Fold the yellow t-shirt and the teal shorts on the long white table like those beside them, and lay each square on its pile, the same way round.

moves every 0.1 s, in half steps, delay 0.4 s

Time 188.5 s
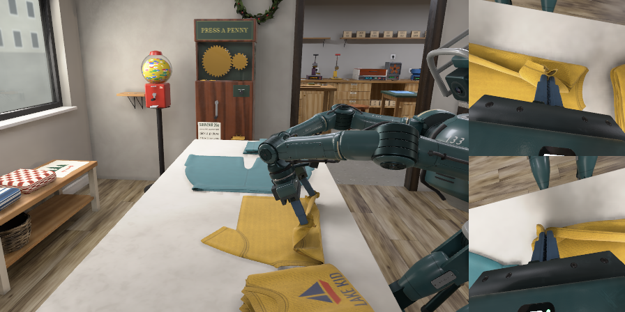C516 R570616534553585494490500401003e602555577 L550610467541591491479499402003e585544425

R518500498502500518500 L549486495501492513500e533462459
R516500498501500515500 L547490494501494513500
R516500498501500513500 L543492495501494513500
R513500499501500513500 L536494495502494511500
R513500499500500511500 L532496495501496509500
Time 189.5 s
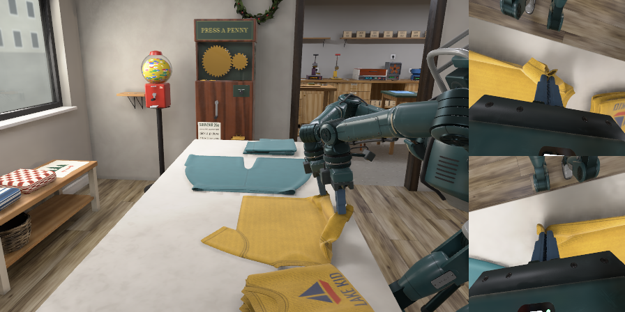C516 R578616533526597498490500400003e611547590 L573601464515599499493500400003e600526401

R485502499499500485500 L469514503498506484500
R485504501498500482500 L467516502498506482500
R485504501499500480500e481510471 L465518502498506482500e474526541
R485504499498500482500 L463518503498506484500
R485504501500500483500 L463520503498506484500
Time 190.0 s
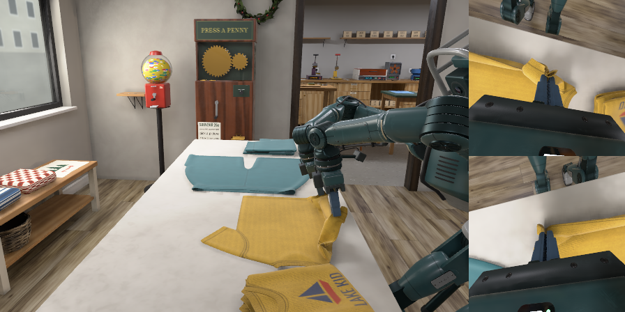C516 R576616533533594497490500400003e608549587 L570603464522597498491500400003e596530404

R485506501500500483500 L463522503498506484500
R485506501499500485500 L463524501497506486500
R485506501499500487500 L465524502498506489500
R487506501499500487500 L467524502498506489500
R489506500499500487500 L469522503496506488500
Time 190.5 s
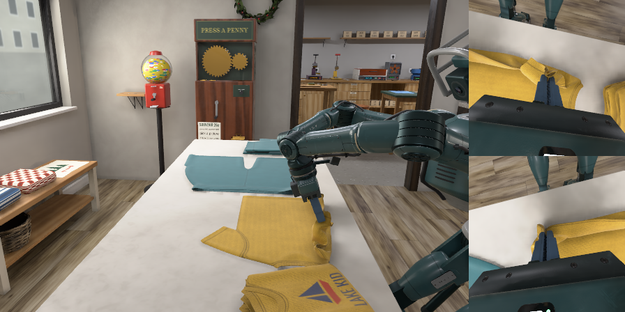C516 R572617533548588495490500400003e603553580 L560607465538592494485500401003e588539416

R492508499500500489500 L473520503497506490500
R492506499501500492500 L478518502497504492500
R493504502500500494500 L481516499498504493500
R496504500500500496500 L489512500
hold
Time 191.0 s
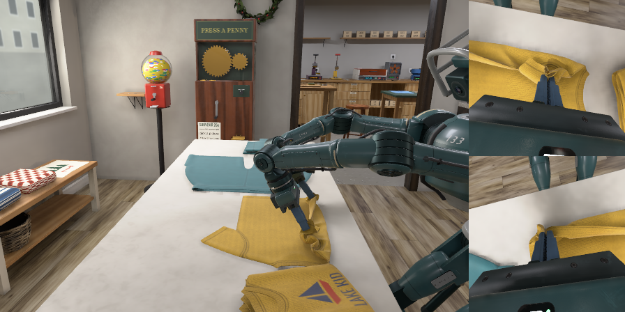C516 R568618533561579494491500400003e599559572 L550614465550586489479500402003e583552430

R500500500
hold
hold
hold
R496500500 L496500500499500502500
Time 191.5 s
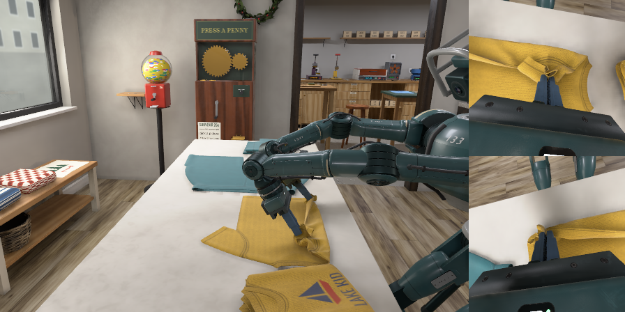C516 R567620533565575494490500400003e597562567 L546618466554583487477500403003e583560440

R490502503499500502500 L490502503500500504500
R489504502500500504500 L487506501502502507500
R489502502 L485506501503502510500
R489502502501500503500 L487506501503500510500
R490504503501500503500 L489504502502500507500
R495502502
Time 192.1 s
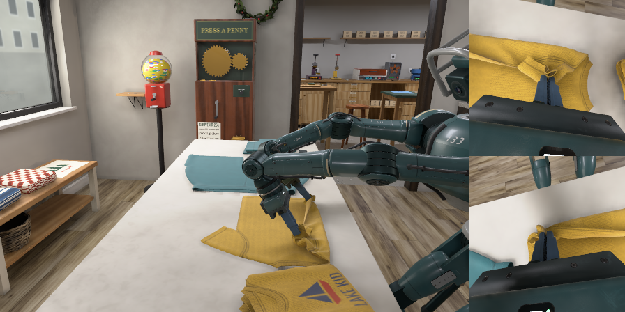C516 R566620533565576494491500400003e597562567 L545618466553584487477500403003e583560441

hold
hold
hold
hold
R500500500500500500521 L500500500500500500521
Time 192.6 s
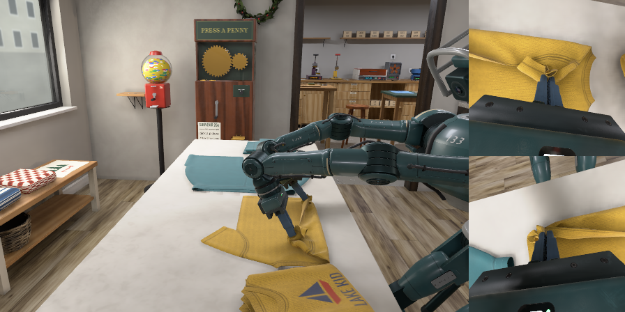C516 R563620534563578494491500400003e597562565 L542619466547587488476500403003e583559440

hold
hold
hold
hold
hold
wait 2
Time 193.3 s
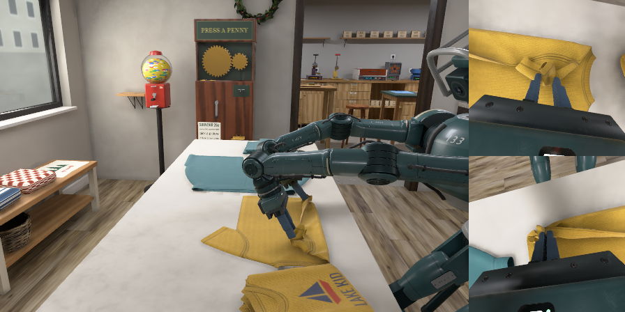C516 R563620534563578494491500400003e597562565 L542619466547587488476500403024e583559440

R496500500499500504500 L496500499501500503500
R487498501499500508500 L491500501502498507500
R480496501501500513505 L487498501502498511504
R478492500502500516500 L482496502503498514500
R476488501501500520506 L480494501504496519505
